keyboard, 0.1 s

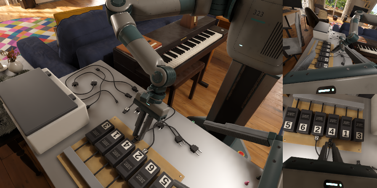R 11 608 403, -30 90 -31, -72 0 70, 18. L 126 338 181, -62 47 63, 53 -34 78, 128. Camera 647, 3 69 72, 100 -4 0

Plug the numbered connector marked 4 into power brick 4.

R> a1 s2 x18
